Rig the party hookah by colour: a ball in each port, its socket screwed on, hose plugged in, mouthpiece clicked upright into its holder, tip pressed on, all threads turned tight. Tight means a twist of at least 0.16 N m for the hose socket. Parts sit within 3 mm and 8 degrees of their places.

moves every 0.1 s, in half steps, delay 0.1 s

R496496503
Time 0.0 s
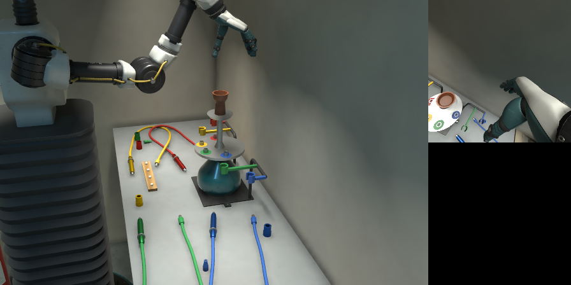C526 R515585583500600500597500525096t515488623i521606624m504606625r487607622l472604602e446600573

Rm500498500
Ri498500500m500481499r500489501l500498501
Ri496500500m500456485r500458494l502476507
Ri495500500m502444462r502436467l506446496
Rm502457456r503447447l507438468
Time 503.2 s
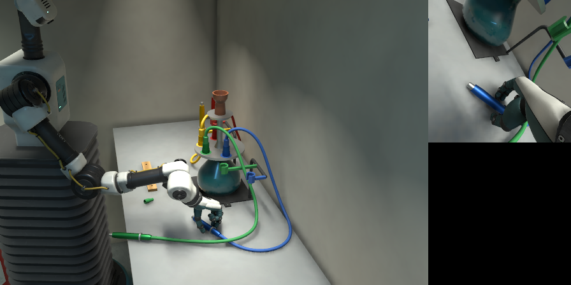C526 R496725546511598487575500566037t514521624i524572626m507573625r490541566l479539559e397684552

Rt500504500i500493500m500495500
Rt500505500i500493500m500495500
Rt500505500i500494500m500495500
Ri500493500m500495500
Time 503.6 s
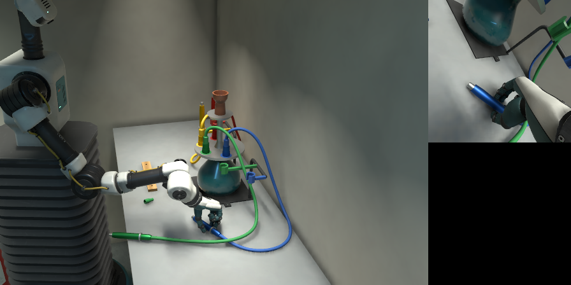C526 R496725546511598487575500566025t515526624i524565626m507567625r490541566l479539559e397684552

Rt500505500i499493500m500495500
Rt500500499i499498500m500495500
Ri499499499m500494500
Rt501509498i499493498m500497499
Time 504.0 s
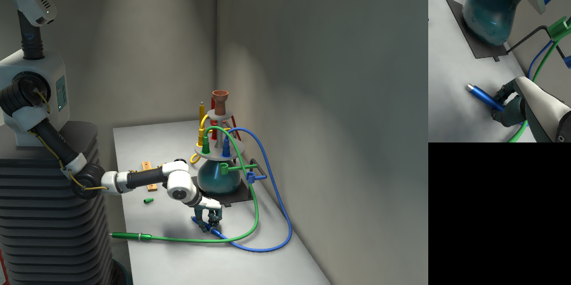C526 R496725546511598487575500566018t515528625i524560627m507562626r490541566l479539559e397684552

Rt502521494i499489496m499494496r500500498l500501498
Rt503531490i498485495m499490494r500500497l501500497
R497494501t503531488i497484493m499488493l501501497
R499480502i496484494r500500497l501501497
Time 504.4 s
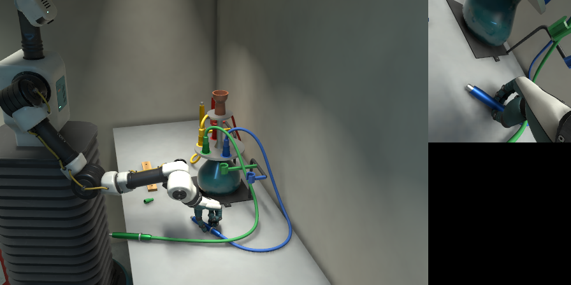C526 R496726546511598487575500566015t515529624i525558626m506560625r490541564l479539558e397684552

R499460502501502498500r500500497
R502440501507506499500t504529489l500500498
R503430499516512499500i497483493m499487494r499500497l500500498
R506440497530518499500
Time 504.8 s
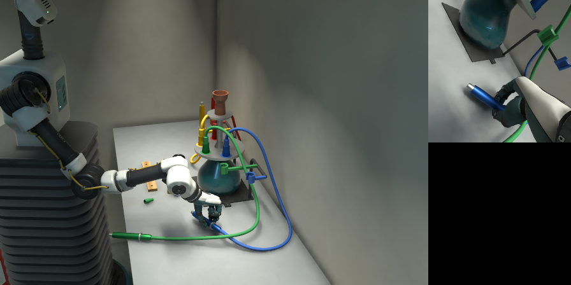C526 R496719546511599489577499564015t515530624i523559626m507561625r491541561l479540555e398683551

R506456497540524501500r500501497l500501498
R507464495545528501500
R506460497546528501500
R505454496547524504500r500501498l500501498
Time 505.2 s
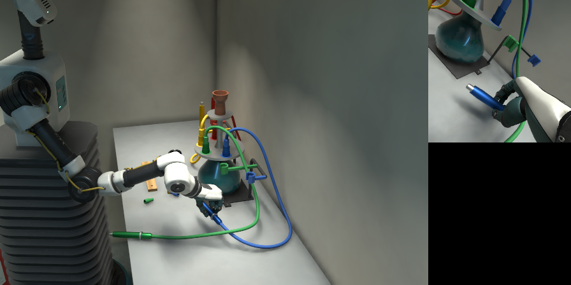C526 R498709546511599513586484548014t514530624i524559626m507561625r490541558l479541552e397682543

R506448497549522505500
R510446498549522505500
R514446503550522508500
R520444508550520508500
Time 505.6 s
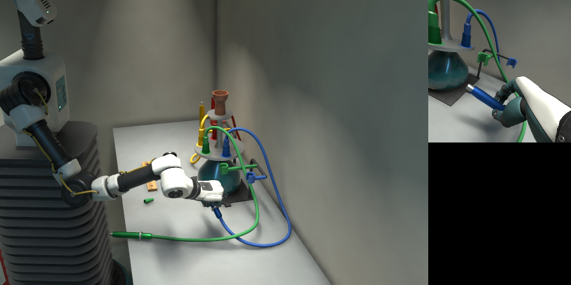C526 R500699546513589544593474525014t514530624i524559626m507561625r490542556l478542551e395680534

R527444514550520508500
R534444517549520510500
R539442520549518510500
R541440521549516510500
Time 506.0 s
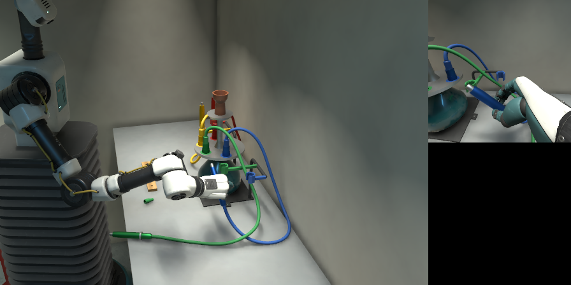C526 R506687549516568571597476502014t514530624i524559626m507561625r490542556l478542551e398677531

R542438519549516510500
R541436517550516512500
R540436514550514512500
R537438512548510511500
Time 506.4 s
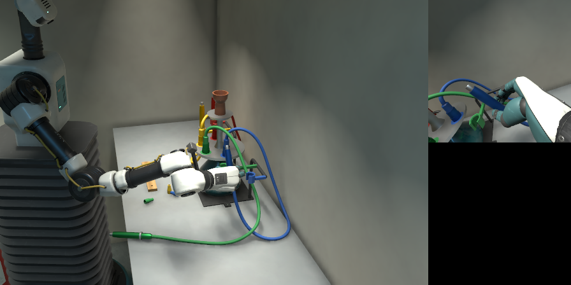C526 R515674554521540589598487483014t514530624i524559626m507561625r490542556l478542551e404673533

R531444509542508510500
R518464505526506507500
hold
hold
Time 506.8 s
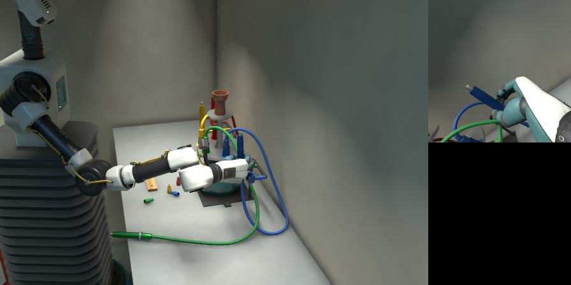C526 R522663555524514596597500475014t514530624i524559626m507561625r490542556l478542551e408669534

hold
R514502498503500504500
R533506497505500507500
R540504501
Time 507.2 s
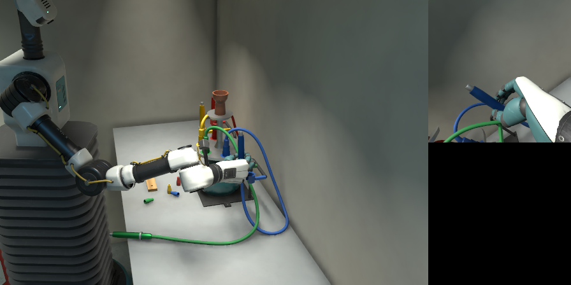C526 R523663555525513596597502475014t514530624i524559626m507561625r490542556l478542551e409669534

R535504507501500503500
R520508508
R506516505
R498522504
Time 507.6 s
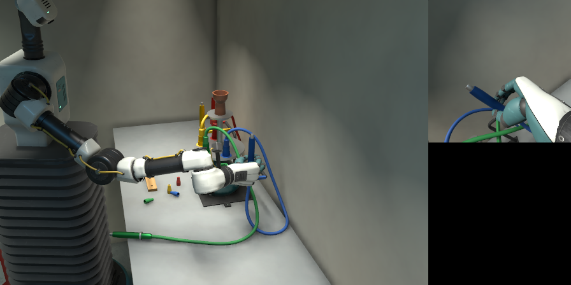C526 R531665556524512596597505476014t514530624i524559626m507561625r490542556l478542551e417660536

R496520503
R497512501
hold
hold
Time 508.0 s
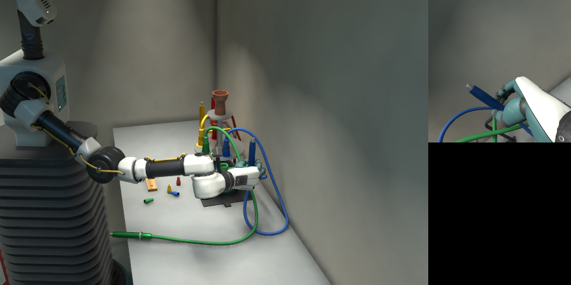C526 R531669556524512596597504475015t515530624i524559626m507560625r490542556l478542551e418659537

hold
R496518503t505538482i496478491m498483491r499501500
R495530504t505540480i495477490m498481490
R494530503t505541480
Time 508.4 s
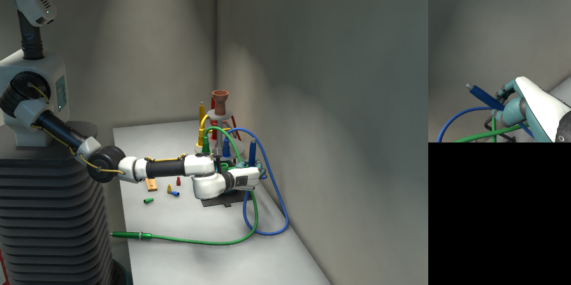C526 R531670555524512596597504475014t516530624i526558626m506560625r490542556l478542551e418659537

R491530504i489479490m501483491
R489540503
R487544504500500504500
R487536504
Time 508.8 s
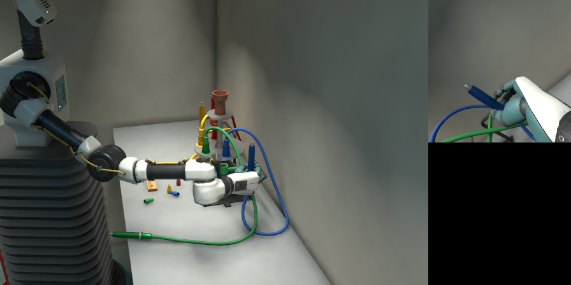C526 R531674556524511596597503475014t517530625i529557626m503560624r490543556l478542551e418658537

R486540506
R486542506
R487538507
R490532506
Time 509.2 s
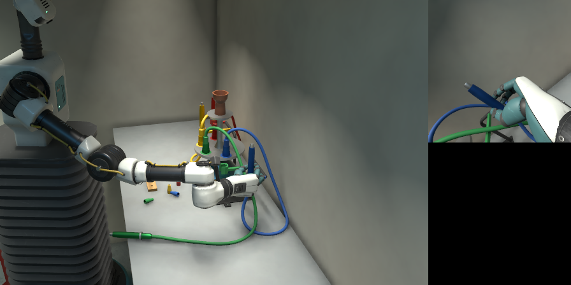C526 R531675556525510596597502474014t519531624i530559626m504561625r490543556l478542551e418658537

R493522505
R494514503
R495508504
R495508504
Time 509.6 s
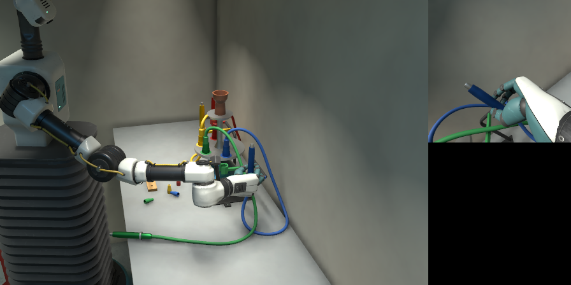C526 R531675556525511596597503475014t519531624i530559626m504561625r490543556l478542551e418658537

hold
R494508503
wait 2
R494504503t502532486i491483493m501486493
R494500503t500511497i497495498m501495498
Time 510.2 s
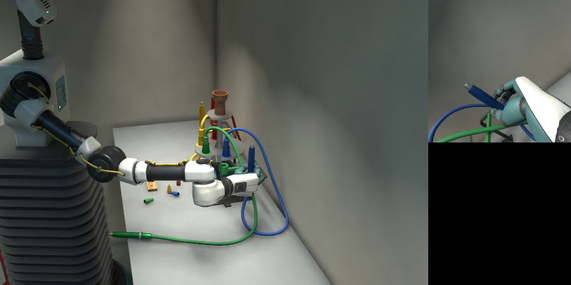C526 R531674556525511596597504475014t518531624i530558626m503561625r490543556l478542551e418659537

R495498504t500499500i501501500m500501500
R495494502t501496500i502503500m500503500
R489490486t500495500i502504500m499505500
R484488465t499489499i500516498m500514500r500498504l500498504
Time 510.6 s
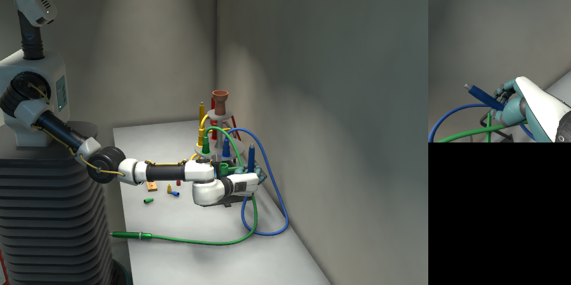C526 R531674555524512596597505475018t517528625i529561626m504563625r490543556l478542551e417660537

R477490443496500498500t498492500i496515498m502513500r500499504l500499503
R470498433491498495500t498496500i497509499m502505500r500498507l501498506
R454516431476496490500i495500500m502499500l501499502
R440534438462494483500r500500504l500500502
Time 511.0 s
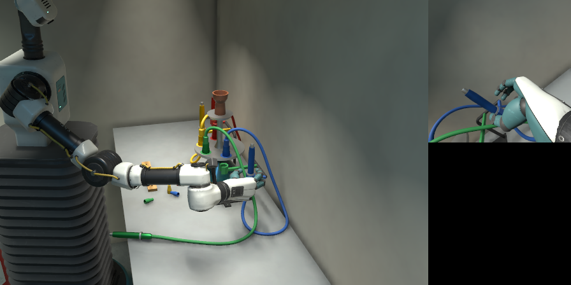C526 R527674545524514596597503475041t516520624i527576625m505576625r490541560l478540554e415659530

R431542446454492481500t499501500r500500502l500500502
R427540453452490480500r500500502l500500503
R425536461451486481500r500500502l500500502
R424534468451484481500r500500502l500500502
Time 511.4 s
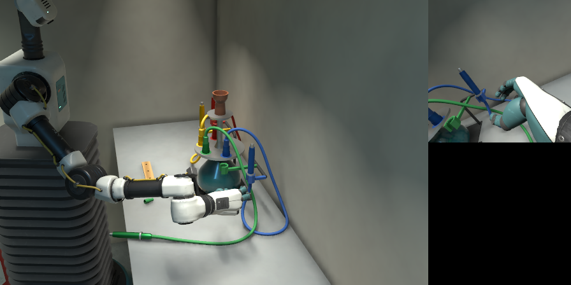C526 R514683532523540589597484482037t515521624i524573625m506573625r490541564l478540558e403667521

R426530473453482482500l501500501
R425530479454480485500
R424526486454476485500
R424524490455474486500l500499500
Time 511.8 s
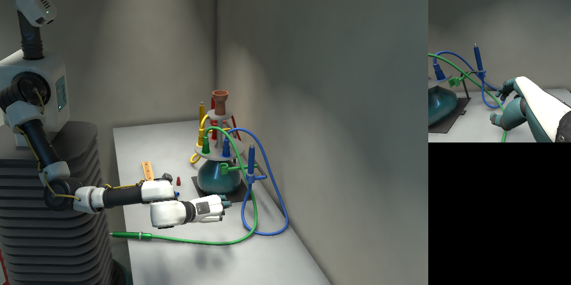C526 R498692525519566572595469503037t515521624i524573625m506573625r490541566l479540559e390672513

R424522495457472487500
R423520501458470490500
R423518505458468490500
R423518510461466489500
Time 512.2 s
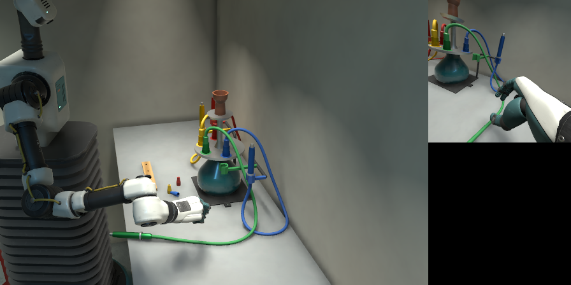C526 R482698522515585551588465533037t515521624i524573625m506573625r490541566l478539559e377673506

R422518516463464490500
R422516520464462491500
R421518522466460492500
R420522524469458491500
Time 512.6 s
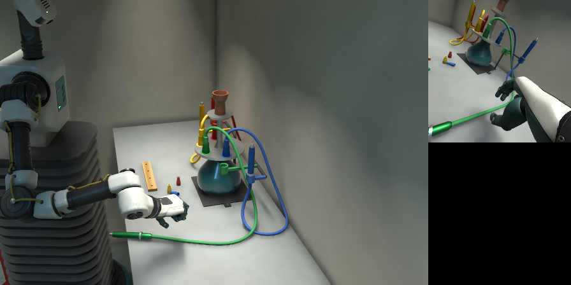C526 R466703524512595529573472562037t515521624i524573625m506573625r490541566l478539559e365671500

R420526524469458491500
R421528527471458492500
R420530528472456492500
R420528528474454493500
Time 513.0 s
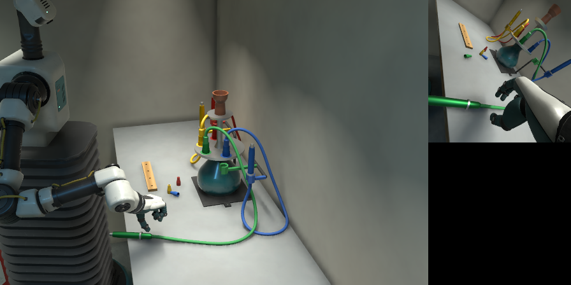C526 R449708528513599510549485586037t515521624i524573625m506573625r490541566l478539559e354667495

R425524527479456493500
R433518524483460494500
R460508517490476497500
hold
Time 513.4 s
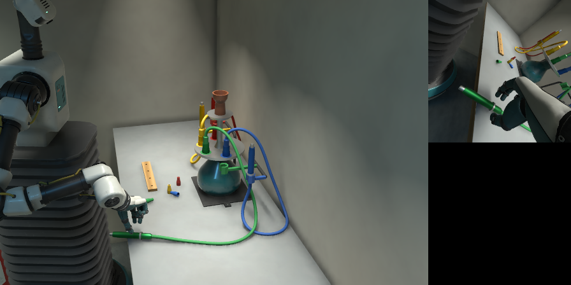C526 R434714532518598498519499598037t515521624i524573625m506573625r490541566l478539559e346665493

hold
R502498501
R501502503500500500500
R503514506
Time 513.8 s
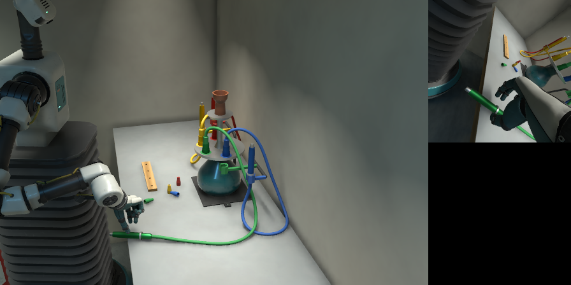C526 R432714533518598497515500599037t515521624i524573625m506573625r490541566l478539559e345664493

R509528514
R511534514
R509534509
R507532504
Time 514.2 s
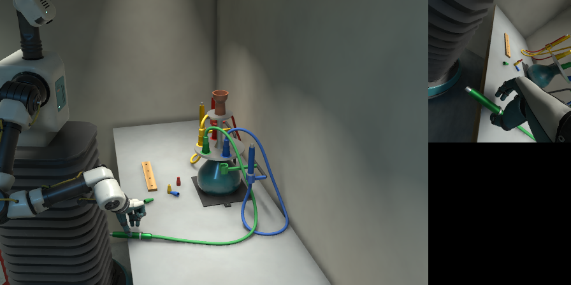C526 R433720535518598497515500599037t515521624i524573625m506573625r490541566l478539559e346673501

R505526503
R504514502
hold
R499498502
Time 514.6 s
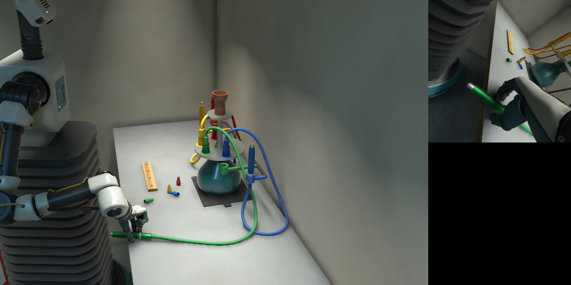C526 R435726535518598497515500599037t515521624i524573625m506573625r490541566l478539559e347679507

R499498502
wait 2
R502498501
R504498502
hold
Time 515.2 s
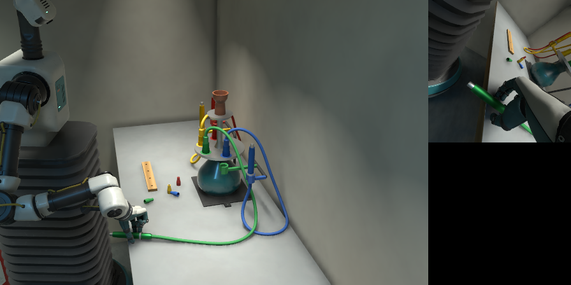C526 R435726535518598497515500599037t515521624i524573625m506573625r490541566l478539559e347679507

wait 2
Rt500505500i500496500m501496500
hold
Rt500505500m500496500
Rt500505500i500496500m500496500
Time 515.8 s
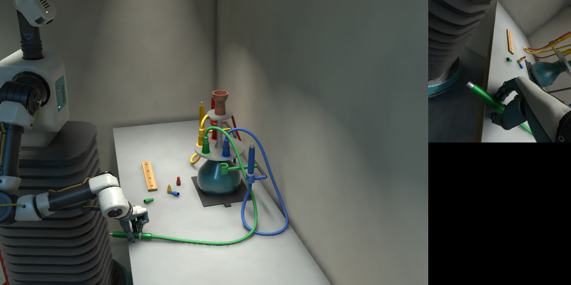C526 R435726535518598497515500599031t515524624i524570625m507570625r490541566l478539559e347679507

Rt500504500m500496500
Rt500504500i500496500m500496500
Rt500504500i500496500m500496500
Rt500504500i500496500m500496500
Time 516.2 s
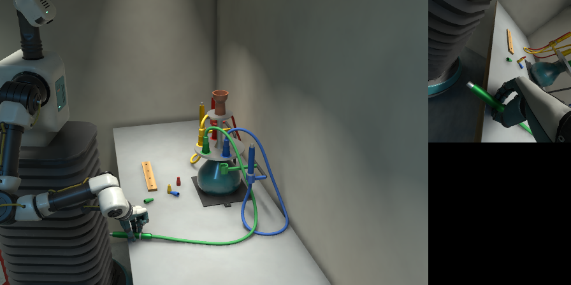C526 R435726535518598497515500599022t515529624i524566625m506565625r490541566l478539559e347679507

Rt500505500i500496500m500495500
Rt500501499i499500500m500499500
Rt501511496i499496499m500496498r500500499l501501499
Rt502522492i498491497m499491496r500500497l501501498
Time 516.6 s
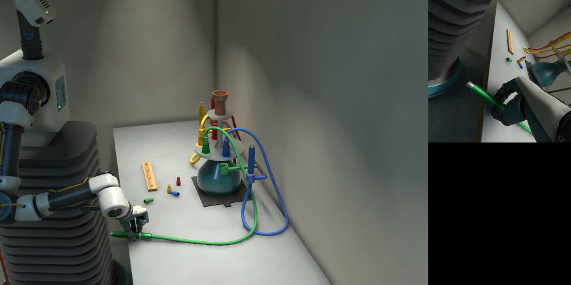C526 R435726535518598497515500599018t515530625i524563625m507563626r490541566l478539559e347679507

Rt503529489i498487496m499487494l501500497
Rt502527489i498487495r500500497l501500497
R499490502i498486495m499486494r500500497
R499474502t502525490r500500497l500500498
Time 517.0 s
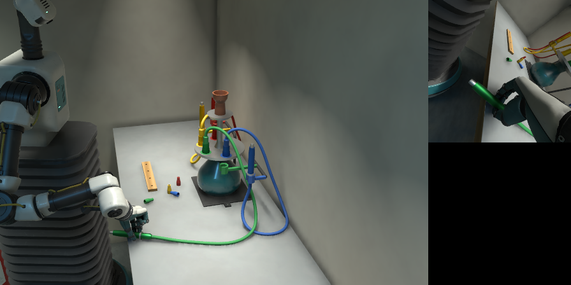C526 R435726535518598497515500599015t516534624i523564625m506563625r490540563l479539557e347679507

R505454503502502501500r500500497l500500498
R512434504505508503500
R526430507511518506500r500501497l500501498
R542442510519530512500
